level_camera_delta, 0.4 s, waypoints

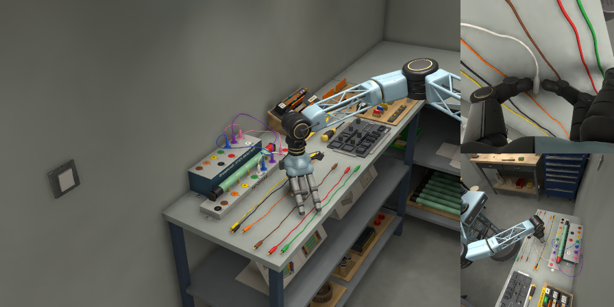R 172 1094 1466, 2 100 -4, 24 -4 -97, 16, tips 0 -21 158, 30 125 157, 0 18 160, -30 125 156. Base. Camera 1099, -4 52 85, 100 7 0

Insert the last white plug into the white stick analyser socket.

R500498500500501500486t500507500i500500500m500492500r500500500 B500500500
